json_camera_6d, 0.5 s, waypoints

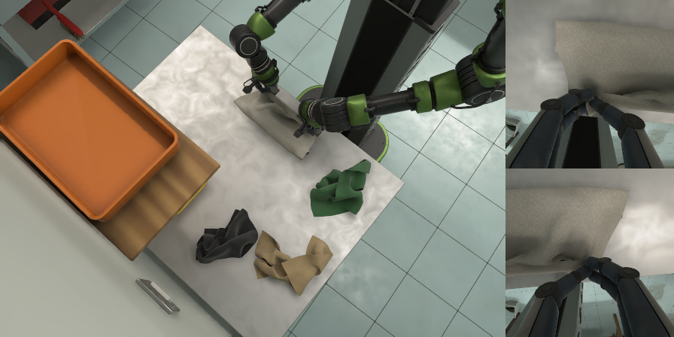R 41 -256 1418, 4 20 98, -75 -63 17, 0, tips 0 -6 145, 12 3 146, -12 4 147. L 179 -130 1379, 8 24 97, -75 -62 21, 0, tips 0 6 145, 12 -3 147, -12 -5 147. Base. Camera 2141, 0 -28 -96
{"right": {"position": [0.041, -0.256, 1.418], "rotation": [-0.655, 0.745, -0.128, -0.755, -0.635, 0.165], "gripper": 0.000, "thumb": [0.000, -0.006, 0.145], "index": [0.012, 0.003, 0.146], "middle": [-0.012, 0.004, 0.147]}, "left": {"position": [0.179, -0.130, 1.379], "rotation": [-0.654, 0.745, -0.133, -0.753, -0.623, 0.212], "gripper": 0.000, "thumb": [0.000, 0.006, 0.145], "index": [0.012, -0.003, 0.147], "middle": [-0.012, -0.005, 0.147]}, "base": [0.000, 0.000, 0.000]}

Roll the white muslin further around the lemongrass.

{"right": {"position": [0.041, -0.256, 1.419], "rotation": [-0.654, 0.746, -0.123, -0.755, -0.635, 0.165], "gripper": 0.000, "thumb": [0.000, 0.019, 0.130], "index": [0.012, -0.016, 0.136], "middle": [-0.012, -0.016, 0.136]}, "left": {"position": [0.179, -0.129, 1.381], "rotation": [-0.654, 0.745, -0.132, -0.753, -0.623, 0.212], "gripper": 0.000, "thumb": [0.000, -0.019, 0.130], "index": [0.012, 0.017, 0.136], "middle": [-0.012, 0.017, 0.136]}, "base": [0.000, 0.000, 0.000]}
